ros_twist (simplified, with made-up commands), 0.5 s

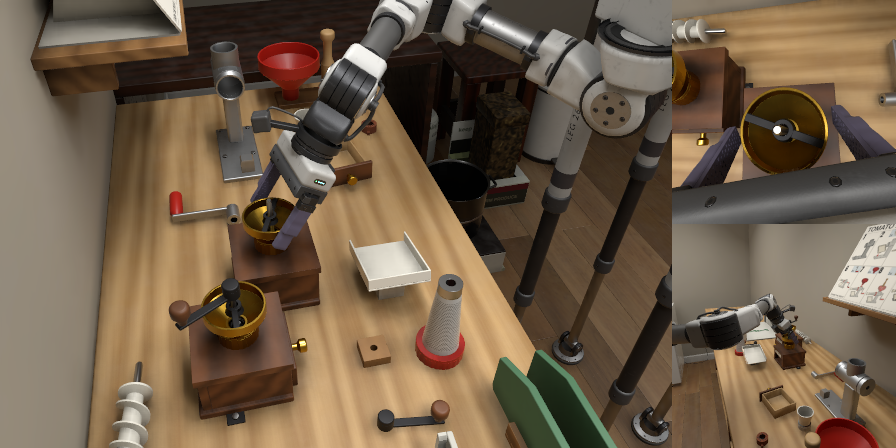R 817 -98 136, 55 -5 -83, -8 -100 0, 98. Camera 1043 549 714, -35 -67 -66, -89 46 0

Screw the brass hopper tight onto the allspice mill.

twist: {linear: {x: 0.001, y: 0.001, z: 0.005}, angular: {x: 0.07, y: 0.91, z: 0.00}}
gripper: {position: 0.098}
